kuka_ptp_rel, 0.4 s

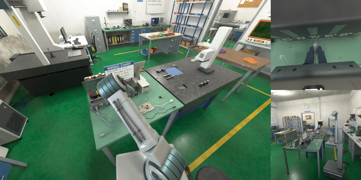R joints -39 52 -40 105 88 30 -79, 650 111 49, 42 13 -90, 30 -96 0, 11. Torso joints 580. Base. Head -10 42. Camera 6 136 748, 73 -13 -67, -17 -98 0

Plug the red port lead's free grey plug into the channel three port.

PTP_REL {A1 -0.01, A2 1.77, A3 -0.92, A4 -3.64, A5 -2.94, A6 1.27, A7 4.48}
GRIP(0.3)
SET_torso({t1 -1.2})
